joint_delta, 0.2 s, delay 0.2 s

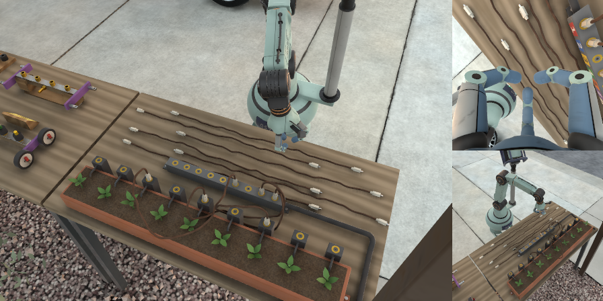R joints -18 3 91 10 77 79, 398 177 1019, -11 21 -97, 43 -88 -23, 23, tips 0 -19 133, 17 10 132, -17 10 132. Torso joints 123. Base. Camera 1166 354 1908, -57 -30 -77, -42 90 -3

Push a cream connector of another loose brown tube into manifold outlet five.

R400461622594366646500t500500500i500500500m500501500
